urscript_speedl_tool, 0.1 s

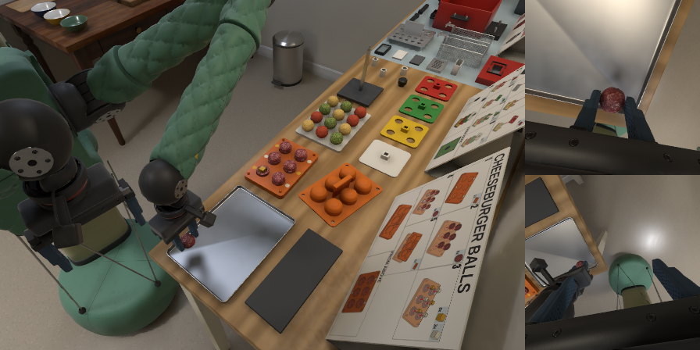R -265 440 263, 0 100 0, -76 0 -65, 110. L -205 673 399, 0 100 0, -62 0 -79, 35. Base. Camera 1579, -3 75 66, 100 4 0

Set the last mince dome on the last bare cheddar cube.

speedl(in_tool([-0.005, 0.003, -0.003, 0.00, 0.00, 0.00]), a=5) # right
rq_move(0) # right
speedl(in_tool([-0.007, -0.194, -0.062, 0.00, 0.00, 0.00]), a=5) # left
rq_move(183) # left
set_base([0.000, 0.000, 0.00])
